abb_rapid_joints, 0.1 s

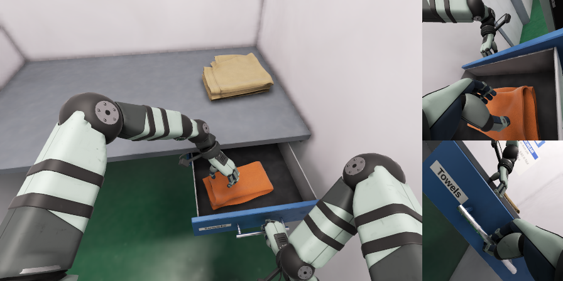R joints 88 14 26 135 50 103 12, 356 -137 712, 41 10 -91, 88 23 42, 0, tips 13 35 104, 17 42 105, 4 39 101, -11 41 102. L joints 107 6 32 77 -3 -43 -101, 489 7 767, -1 3 -100, 36 93 3, 47, tips 12 -10 105, 18 -69 105, 3 -69 105, -11 -69 102. Torso joints 644. Base. Head 6 49. Camera 134 6 1374, 65 7 -75, 10 -100 0
T_ROB_R: MoveAbsJ [88.1,13.9,26.4,134.9,50.3,103.5,12.4], vmax, fine, tool0;
T_ROB_R: g_MoveTo 0.0;
T_ROB_R: Set_thumb [12.9,34.6,104.4];
T_ROB_R: Set_index [17.1,41.8,104.8];
T_ROB_R: Set_middle [4.2,39.0,101.3];
T_ROB_R: Set_ring [-10.7,40.9,102.4];
T_ROB_L: MoveAbsJ [107.3,5.9,31.8,77.0,-3.1,-43.5,-101.3], vmax, fine, tool0;
T_ROB_L: g_MoveTo 46.8;
T_ROB_L: Set_thumb [12.3,-9.6,104.6];
T_ROB_L: Set_index [17.7,-68.8,105.4];
T_ROB_L: Set_middle [3.3,-69.2,105.3];
T_ROB_L: Set_ring [-10.7,-69.3,102.0];
Set_torso [643.5];
Set_base [0.0,0.0,0.0];
Set_head [5.6,48.6];

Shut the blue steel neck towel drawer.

T_ROB_R: MoveAbsJ [88.5,14.5,26.9,135.6,50.0,103.4,11.3], vmax, fine, tool0;
T_ROB_R: Set_thumb [17.1,61.4,90.6];
T_ROB_R: Set_index [15.8,24.8,96.1];
T_ROB_R: Set_middle [4.3,34.3,97.7];
T_ROB_R: Set_ring [-10.1,38.3,101.2];
T_ROB_L: MoveAbsJ [109.7,7.7,32.6,80.3,-2.9,-41.3,-99.6], vmax, fine, tool0;
T_ROB_L: g_MoveTo 46.6;
T_ROB_L: Set_thumb [12.2,-8.9,104.2];
T_ROB_L: Set_index [17.7,-69.1,105.7];
T_ROB_L: Set_middle [3.4,-69.6,105.1];
T_ROB_L: Set_ring [-10.8,-68.7,102.1];
Set_base [0.1,0.0,0.0];
